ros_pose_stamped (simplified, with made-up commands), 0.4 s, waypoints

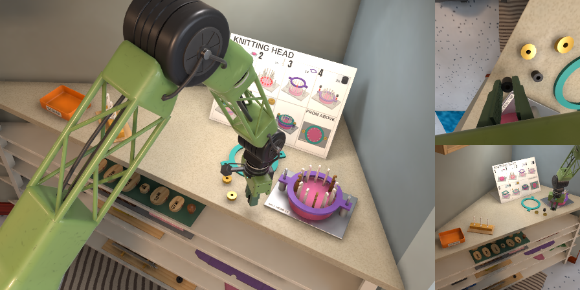R 818 -64 37, 0 0 -100, 54 84 0, 20. Camera 143 -464 1004, 56 45 -70, 66 -75 5
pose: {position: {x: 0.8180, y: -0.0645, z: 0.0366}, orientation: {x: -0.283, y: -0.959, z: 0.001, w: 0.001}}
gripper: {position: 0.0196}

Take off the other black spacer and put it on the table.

pose: {position: {x: 0.8179, y: -0.0645, z: 0.0006}, orientation: {x: -0.285, y: -0.958, z: 0.001, w: -0.002}}
gripper: {position: 0.0337}
